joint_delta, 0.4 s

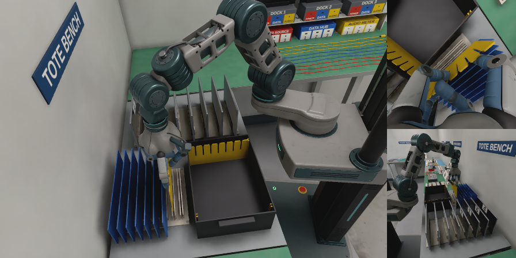R joints 16 -60 26 87 0 66 31, 528 249 179, 0 0 -100, 97 23 0, 0, tips 0 -16 153, 68 0 157, 0 -23 110, -69 0 158. Torso joints 591. Base. Camera 346 710 795, 13 -70 -70, -99 -12 -7

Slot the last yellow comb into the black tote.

R485475445503514559434500t500522485i498500500m500500500r501500500
